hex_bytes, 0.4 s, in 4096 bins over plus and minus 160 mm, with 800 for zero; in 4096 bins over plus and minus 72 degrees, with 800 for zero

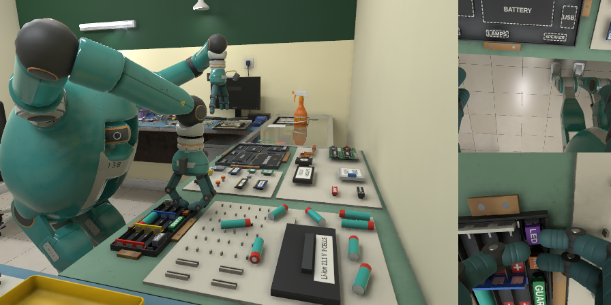R -99 312 718, -5 100 -3, 95 4 -32, 5, tips 0 -12 130, 12 12 131, -12 9 130. L -42 123 1237, 0 100 0, -29 0 -96, 126, tips 0 75 145, 12 -74 147, -12 -74 147. Base. Camera 327, 0 24 97, 100 2 0

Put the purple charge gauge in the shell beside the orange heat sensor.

800800800800800800E208007C780380083A7FE80083E7FF800800800800800800000800800800800800800800800800800800800
